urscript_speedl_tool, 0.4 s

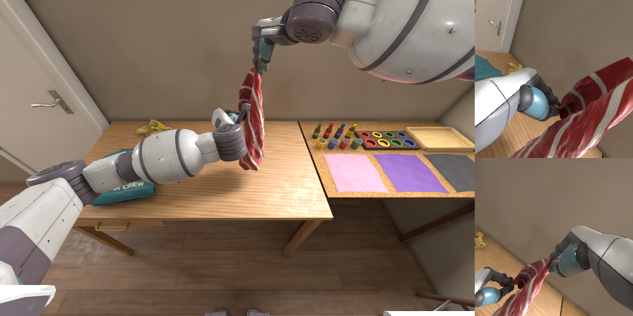R 73 214 564, -7 93 36, -20 -37 91, 0, tips 22 53 154, 32 66 156, 6 60 154. L 0 414 581, 50 47 73, 82 0 -57, 0, tips 20 -51 153, 31 -64 155, 6 -63 154. Base. Head 0 49. Camera 1545, 0 75 66, 100 0 0

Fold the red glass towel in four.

speedl(in_tool([-0.008, 0.003, 0.002, 0.00, 0.00, 0.00]), a=5) # right
rq_move(255) # right
set_thumb([0.000, 0.000, 0.000]) # right
set_index([0.000, 0.000, 0.000]) # right
set_middle([0.000, 0.000, 0.000]) # right
speedl(in_tool([0.005, -0.007, -0.005, -0.04, -0.03, 0.03]), a=5) # left
rq_move(255) # left
set_thumb([0.000, 0.000, 0.000]) # left
set_index([0.000, 0.000, 0.000]) # left
set_middle([0.000, 0.000, 0.000]) # left
set_base([0.000, 0.000, 0.000])
set_head([0.00, 0.00])
